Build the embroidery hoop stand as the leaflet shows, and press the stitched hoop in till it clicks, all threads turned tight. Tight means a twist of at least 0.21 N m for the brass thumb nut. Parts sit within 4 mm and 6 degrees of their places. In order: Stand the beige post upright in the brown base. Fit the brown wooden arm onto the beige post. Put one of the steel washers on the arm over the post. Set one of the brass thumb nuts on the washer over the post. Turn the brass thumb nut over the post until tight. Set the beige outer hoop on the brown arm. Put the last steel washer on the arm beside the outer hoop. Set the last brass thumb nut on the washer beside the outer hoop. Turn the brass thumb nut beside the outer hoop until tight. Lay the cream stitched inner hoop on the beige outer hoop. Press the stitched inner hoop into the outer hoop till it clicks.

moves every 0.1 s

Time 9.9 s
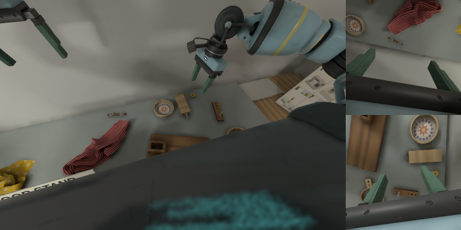C557 R526585338476597491463500593069e608534309 L415542319501600500404501473110e381521258 E484557

R494518505499518503500
R495518505499518503500
R495518505499519504500
R494517505500519504500
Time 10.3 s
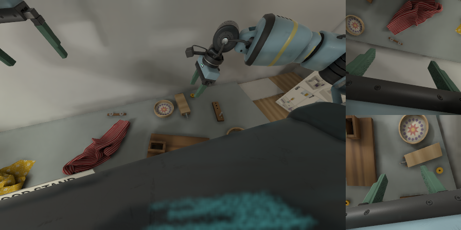C557 R524593341469595497490500600069e610538308 L415542319501600500404501473110e381521258 E484557

R494517505500518503500
R495518506500518503500e502504499
R495518506501519503500
R495517506501519503500
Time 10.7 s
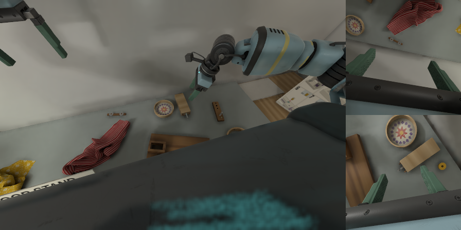C557 R521601343466594507518500598069e610540307 L415542318501600500404501473110e381521258 E484557

R495518506501519504500
R495518506501519504500
R496517506502519503500
R496517506502518503500
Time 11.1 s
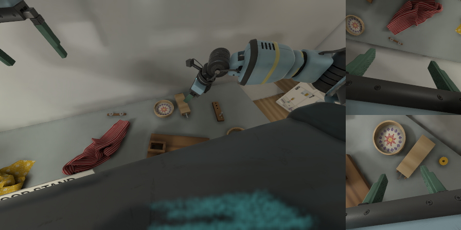C557 R519608346465592518545500589069e610544307 L415542318501600500404501473110e381521258 E484557

R496518506502518503500
R496518506502519503500
R496518506502519502500
R496518506502519502500
